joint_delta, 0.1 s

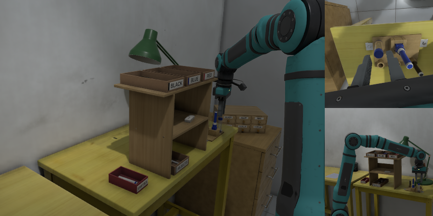R joints 3 9 101 0 70 -60, 732 -38 100, 0 0 -100, -83 55 0, 30. Camera -338 393 451, 95 -14 -29, -14 -99 4

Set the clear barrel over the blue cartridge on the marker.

R500508522500470500500
